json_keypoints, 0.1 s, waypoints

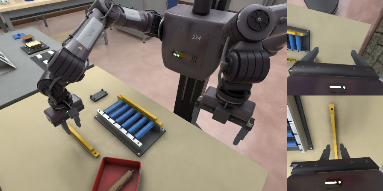R 645 -190 67, 0 0 -100, 100 -8 0, 32. L 451 242 185, 0 0 -100, 0 100 0, 110. Base. Camera 808 245 570, -61 -43 -66, -58 81 1
{"right": {"points": [645.8, -190.3, 187.0, 619.3, -187.8, 67.1, 671.2, -191.7, 66.9]}, "left": {"points": [451.6, 242.1, 304.5, 451.4, 307.0, 184.5, 451.4, 177.0, 184.6]}, "base": [0.0, 0.0, 0.000]}

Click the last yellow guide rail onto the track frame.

{"right": {"points": [645.7, -190.1, 182.0, 619.7, -187.7, 62.0, 671.5, -191.8, 62.0]}, "left": {"points": [451.5, 242.2, 304.9, 451.4, 307.1, 184.8, 451.4, 177.1, 184.9]}, "base": [-0.2, -0.6, 0.000]}
